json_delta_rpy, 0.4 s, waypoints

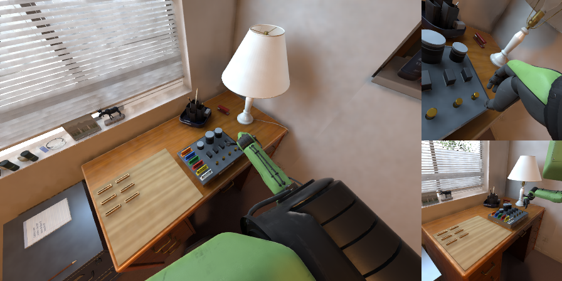R 501 -434 123, 6 -7 -100, 77 -63 9, 25, tips 15 27 125, 24 67 125, 6 67 125, -10 40 63. Base. Head -28 52. Camera 117 -35 842, 54 -29 -79, -47 -88 0

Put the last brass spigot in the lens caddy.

{"arm": {"position": {"x": -29.0, "y": -4.8, "z": 29.3}, "rotation": {"roll": -1.9, "pitch": -0.4, "yaw": -1.5}, "grip": 0.42, "thumb": {"thumb_x": 0.7, "thumb_y": -7.3, "thumb_z": 0.2}, "index": {"index_x": -0.8, "index_y": 7.5, "index_z": 0.5}, "middle": {"middle_x": 0.0, "middle_y": 6.9, "middle_z": 0.0}, "ring": {"ring_x": 0.0, "ring_y": -0.1, "ring_z": 1.3}}, "base": {"forward": 0.0, "left": 0.0, "turn_left": -0.1}, "head": {"pan": 0.1, "tilt": 0.0}}
